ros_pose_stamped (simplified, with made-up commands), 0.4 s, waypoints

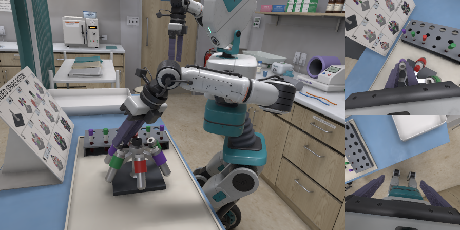R 299 57 281, 0 0 -100, 0 -100 0, 128. L 316 601 126, 54 -3 -84, -36 -91 -20, 22. Base. Camera 13 1221 486, 22 -90 -37, -96 -26 6
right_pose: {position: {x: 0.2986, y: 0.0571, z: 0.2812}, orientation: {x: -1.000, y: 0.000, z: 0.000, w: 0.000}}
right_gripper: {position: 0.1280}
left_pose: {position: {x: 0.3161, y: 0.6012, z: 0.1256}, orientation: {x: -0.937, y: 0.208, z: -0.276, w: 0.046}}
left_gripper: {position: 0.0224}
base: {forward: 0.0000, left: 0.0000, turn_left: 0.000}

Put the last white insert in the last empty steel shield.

right_pose: {position: {x: 0.2991, y: 0.0574, z: 0.2809}, orientation: {x: -1.000, y: 0.000, z: 0.000, w: 0.000}}
left_pose: {position: {x: 0.3169, y: 0.6005, z: 0.1246}, orientation: {x: -0.938, y: 0.209, z: -0.273, w: 0.048}}
left_gripper: {position: 0.0344}
base: {forward: 0.0001, left: 0.0000, turn_left: 0.000}
